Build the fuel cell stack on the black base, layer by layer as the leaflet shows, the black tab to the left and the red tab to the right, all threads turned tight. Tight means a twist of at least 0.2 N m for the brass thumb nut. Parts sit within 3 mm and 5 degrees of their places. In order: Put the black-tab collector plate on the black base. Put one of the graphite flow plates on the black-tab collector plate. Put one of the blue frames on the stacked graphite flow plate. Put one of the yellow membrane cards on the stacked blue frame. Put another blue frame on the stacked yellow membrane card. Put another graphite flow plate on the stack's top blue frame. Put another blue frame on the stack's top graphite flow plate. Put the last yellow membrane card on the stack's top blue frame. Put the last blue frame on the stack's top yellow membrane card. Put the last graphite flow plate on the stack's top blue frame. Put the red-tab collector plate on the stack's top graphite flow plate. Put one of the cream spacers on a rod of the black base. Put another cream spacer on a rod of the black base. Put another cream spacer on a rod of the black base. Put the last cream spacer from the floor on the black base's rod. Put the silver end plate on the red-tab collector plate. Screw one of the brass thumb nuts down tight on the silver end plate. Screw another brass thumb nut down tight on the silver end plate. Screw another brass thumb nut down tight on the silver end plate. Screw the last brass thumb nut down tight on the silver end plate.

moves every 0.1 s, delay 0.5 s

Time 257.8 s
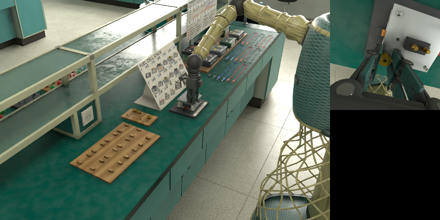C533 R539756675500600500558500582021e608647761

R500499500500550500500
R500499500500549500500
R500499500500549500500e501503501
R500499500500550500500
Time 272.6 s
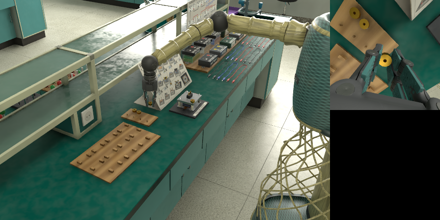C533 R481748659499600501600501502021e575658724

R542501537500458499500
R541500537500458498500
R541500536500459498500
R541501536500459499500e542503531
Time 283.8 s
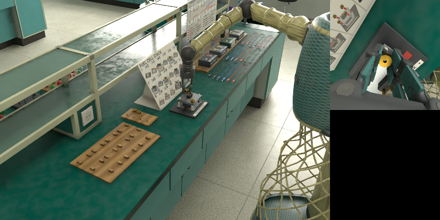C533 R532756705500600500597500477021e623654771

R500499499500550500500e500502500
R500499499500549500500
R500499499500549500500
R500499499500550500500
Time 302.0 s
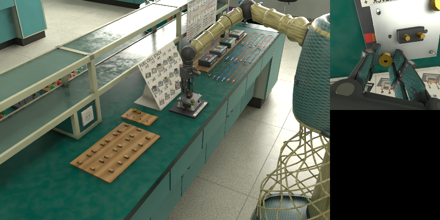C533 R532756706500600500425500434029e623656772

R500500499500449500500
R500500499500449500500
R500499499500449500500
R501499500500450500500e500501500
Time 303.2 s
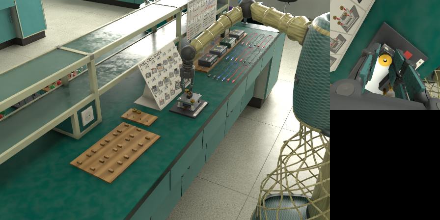C533 R532756706500600500600500494029e623654771

R500500499500467500500
R500500499500487500500
hold
R500499500501500500488
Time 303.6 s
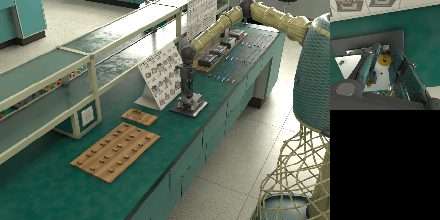C533 R532756706500600499575500566029e623653771

hold
hold
hold
R500499499500502500500
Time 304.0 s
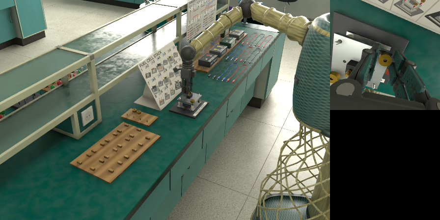C533 R532756705500600499543500590029e623654771

R500499499500518500495
R500499499500537501500
R500499499500547501500e503503502
R500499499500550500500
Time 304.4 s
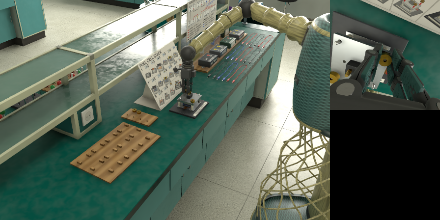C533 R532756705501600500543500590022e622653771

R500499499499550500500
R500499499500550501500
R500499499500550500500e503502502
R500499499500550500500
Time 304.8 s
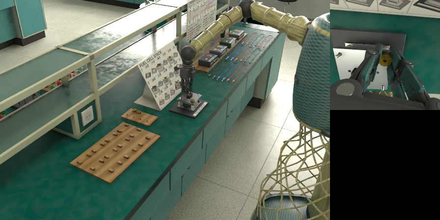C533 R532756705500600500573500568021e622653771

R500499499500550500500
R500499499500550500500
R500499499500549500500e503502502
R500499499500549500500
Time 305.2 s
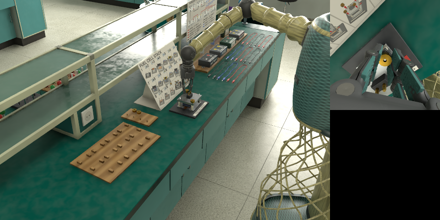C533 R532756705500600500600500497021e623654771

R500499499500550500500
R500499499500550500500
R500499499500550500500e500503500
R500499499500550500500
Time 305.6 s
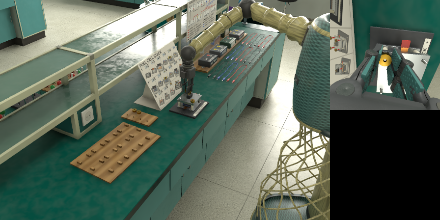C533 R532756705500600500570500429021e623654771

R500499499500550500500
R500499499500550500500e500501500
R500499499500550500500
R500499499500550500500
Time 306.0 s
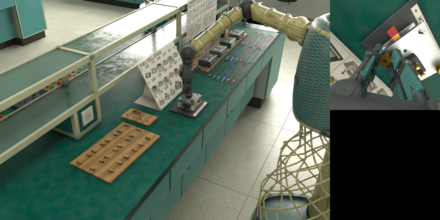C533 R532756705500600500501500400021e623654772

R500499499500550500500e500501500
R500499499500551500500
R500499499500551500500e501504501
R500498499500550500506
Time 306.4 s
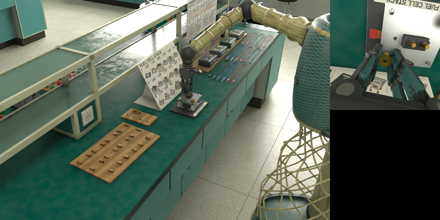C533 R532756705500600500431500428021e623655772

R500498499500534500500
R500498499500514500500
hold
hold
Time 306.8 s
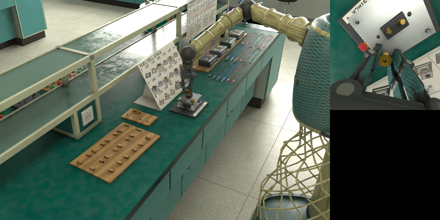C533 R532757705500600500400500494023e623655772

hold
R501487500
R499475498501497500500
R493474492501484500500
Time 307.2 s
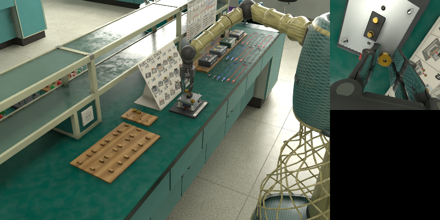C533 R532756705500600500406500535029e624656772

R485481485500469500500
R480490482500461499500e479497487
R479496481500458499500e478501486
R479499481500458500500
R479499480500458501500
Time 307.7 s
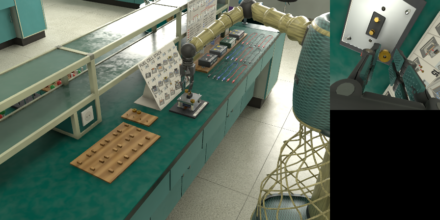C533 R532751705500600500406500533029e624654772

R479499479500457501500
R479500480500457500500
R479500481500457500500e480503484
R479500481500457501503e482505485
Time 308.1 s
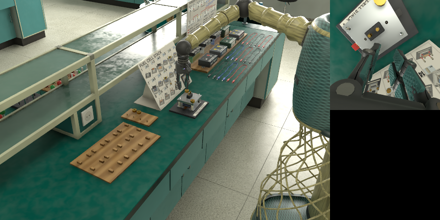C533 R524746698501600500402501478029e616652767

R480500481500458501500e480505483
R479499482500458500500
R479499482500457500500
R479500483500457501500
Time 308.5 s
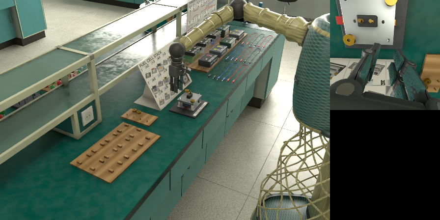C533 R515746690501600500436500423029e606651759

R478499484500458501500
R478499485500458501500e485506483
R478499485500457501500
R477500487500457500500
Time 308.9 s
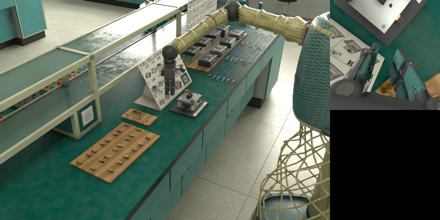C533 R505745681500600500497500400032e597653752

R476499489500457500500
R476500491500457501500
R475500494500458501500
R474500498500457501500
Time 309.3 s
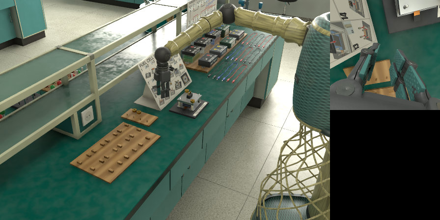C533 R495745674500600500559500419032e589655743

R473500500500457501500
R472502501500457500500
R472507502501457500500
R473512501501459501500
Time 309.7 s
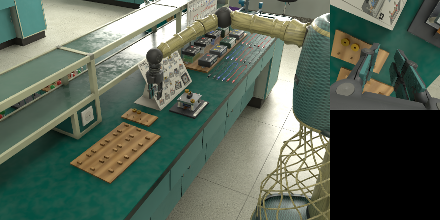C533 R485746669500600500596500472032e582657734

R478525501500466501500
R484536501500475501500
R492536501500487501500
R498528500
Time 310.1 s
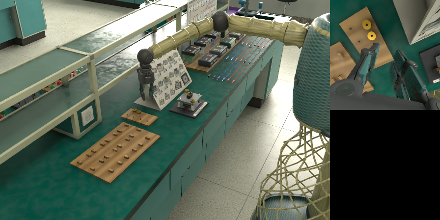C533 R473746669501600499593499537032e576660725

R501515500
hold
R500499500501500501500
R500500499
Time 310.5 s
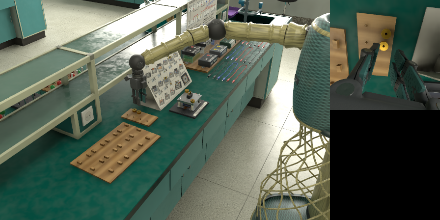C533 R463757670501600499562500578032e570668714

hold
R500501499
R500507499
R499514499
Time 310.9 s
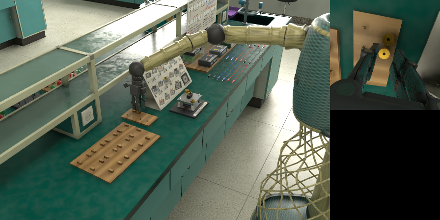C533 R462764670501600499560500580032e570672712

R499516499
R499513499
R500507500
R500503500
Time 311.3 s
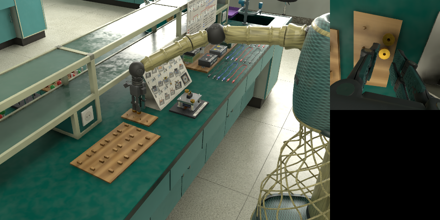C533 R462764670500600500560500580032e570672712

hold
hold
R501500500500500500485
hold
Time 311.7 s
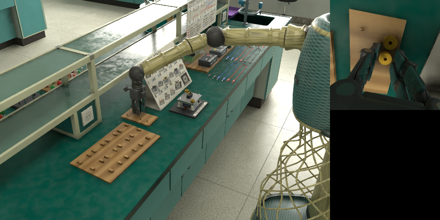C533 R462771669500600500560500580032e569676710

hold
hold
hold
R500499499500500500495
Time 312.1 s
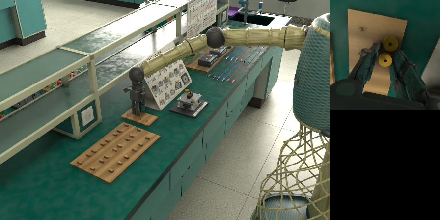C533 R462772670500600500560500580032e569676709

hold
hold
R500488500e503497505
R500475500
R500462500
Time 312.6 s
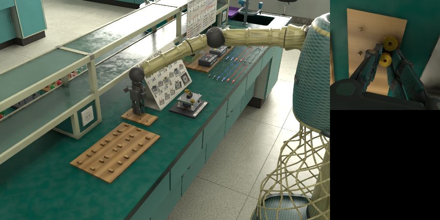C533 R462772670500600500560500580021e569676710

R503455499500499500500
R511455498500495500500
R522461497500491499500
R535474496499485499500
R544488495499481499500
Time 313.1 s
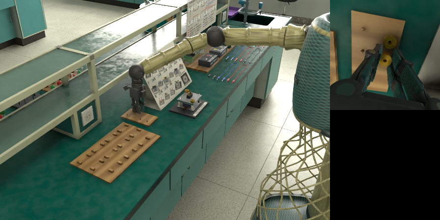C533 R462766670500600500560500580021e570674711

R549497496500479499500
R550500499500478499500
R549500505500477499500
R548500511500477498500e527500534
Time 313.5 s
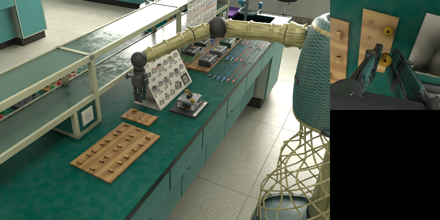C533 R467748669499600500554500584021e573663720

R546500518500477498500
R544502523499478499500
R541502526500479499500
R538501527500480499500
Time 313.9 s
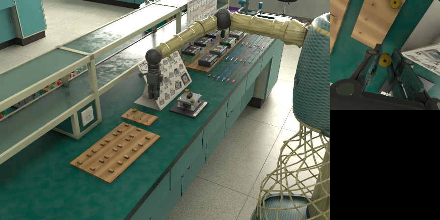C533 R487745668499600500525500597021e583658736

R529502522500484499500
R520503515500489499500
R509502507
hold
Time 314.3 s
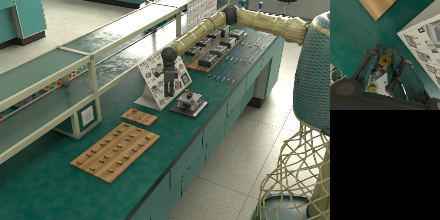C533 R507745675499600500491500600021e596657752

hold
hold
R501506500500498500500
R501513500500496500500
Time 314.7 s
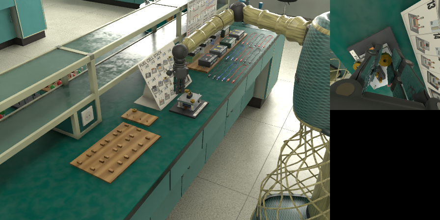C533 R520745685500600500467500594021e608656762

R500515499
R500514499
R501511499
R501508500
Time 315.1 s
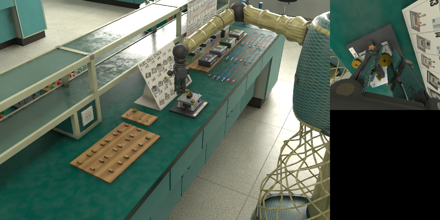C533 R521746685500600500466500594021e608656762

R500506500
R500506499
R500504499
R500502499500503500500
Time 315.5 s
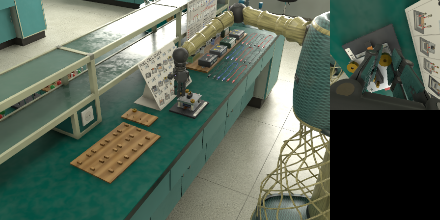C533 R521752685500600500463500593021e608658761

R500501500500521500500
R500501500500540500500
R500501500500548500500
R500501500500550500500
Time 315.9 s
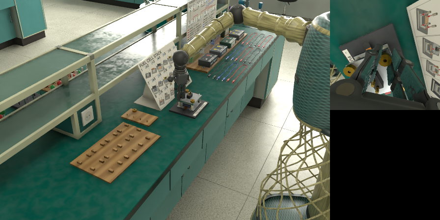C533 R521755685500600500463501593021e607660761

R500501500500550500500
R500501500500550500500e502509501
R500501500500550500500
R500501500500550500500e500506500
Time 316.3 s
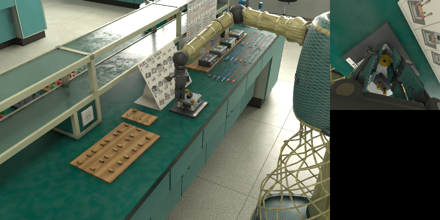C533 R521756685500600500494500600021e607659761

R500501499500549500500
R500501499500549500500
R500501500500550500500e501503500
R500501500500550500500
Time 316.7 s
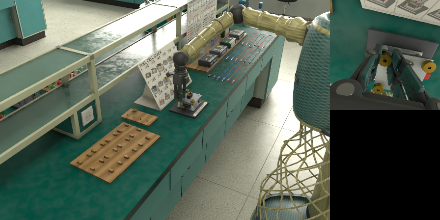C533 R521756685500600500564500576021e607660761

R500501500500549500500
R500501500500549500500e500504500
R500501500500549500500
R500501500500549500500
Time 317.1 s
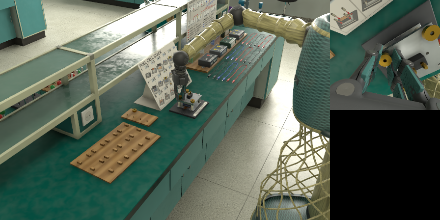C533 R521756685500600500599500511021e607661761

R500501500500550500500e500503500
R500501500500550500500
R500501500500549500500e502504501
R500501500500549500500
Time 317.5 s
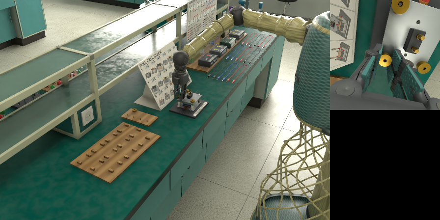C533 R521756685500600500579500439021e608663761

R500501500500550500500
R500500500500550500500e500504500
R500500500500549500500
R500500500500549500500
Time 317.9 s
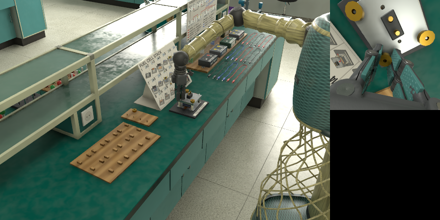C533 R521756685500600500515500401021e608664762

R500500500500549500500e499504499
R500500500500549500500
R500500500500550500500
R500500500500550500500e499502499
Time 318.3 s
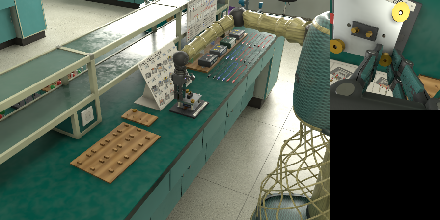C533 R521756685500600500443500418021e608665762

R500500500500540500500
R500500500500520500500
hold
hold
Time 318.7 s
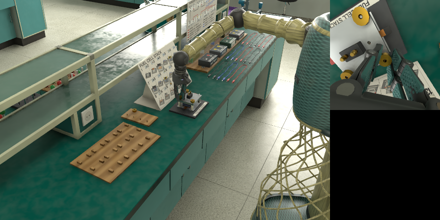C533 R521756685500600500402500479021e609666762

R500500500500500500510
R500500500500500500508
hold
hold
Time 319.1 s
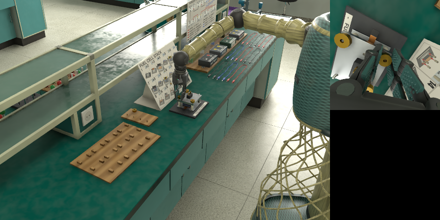C533 R521756685500600500406500535021e609666762

R500500499500497500500
R500500499500481500500
R500500499501462500500e499500499
R501499499501452500500
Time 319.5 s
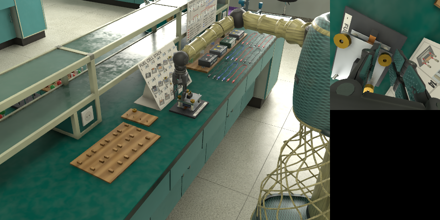C533 R521756686500600500406500535031e609666762

R501500499500451500500
R500500500500451500500e500499500
R500499500500450500500
R500499499500451500500
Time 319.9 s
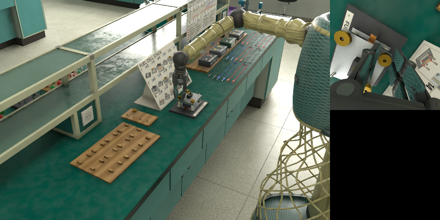C533 R521756685500600500403500523029e609666762

R500499499500451500500e500500500
R500499499500451500500
R500500500500451500500
R500499500500450500500
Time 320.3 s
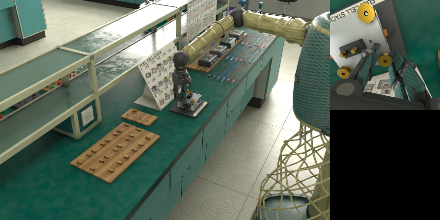C533 R521756685500600500413500451029e608665762

R500500499500450500500e500499500
R500500499500451500500
R500500500500451500500
R500499500500451500500e500500500
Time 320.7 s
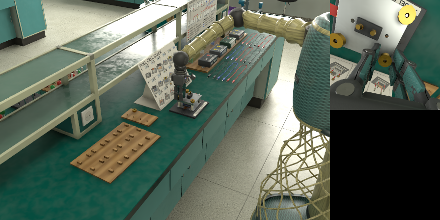C533 R521756685500600500471500404029e608665762

R500499499500451500500
R501500499500450500500
R500499499500451500500
R500500499500451500500e500500500
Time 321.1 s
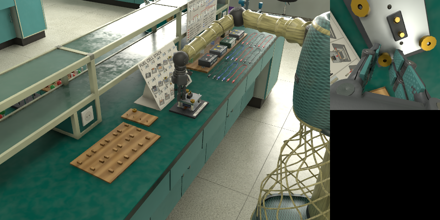C533 R521756685500600500545500411029e608663761

R500500500500451500500
R500500500500451500500
R500499499500451500500e500500500
R500499499500450500500
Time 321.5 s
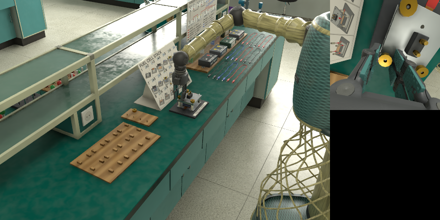C533 R521756685500600500594500467029e608662761

R500499500500451500500
R500499500500451501500
R500500499500450501500e500499500
R501500499501450500500
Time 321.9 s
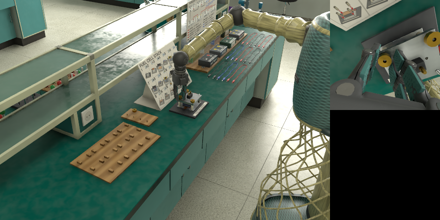C533 R521756686500600499591500541029e607661761

R501500499501451500500
R500500499500459500500e500500500
R500499499500478500500
R500499500
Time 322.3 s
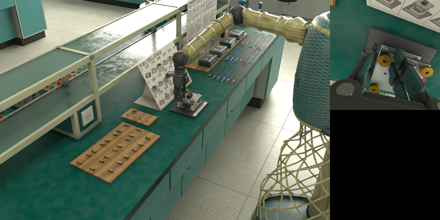C533 R521756686500600499538501592029e607660761

hold
R500500500500500500488
hold
hold
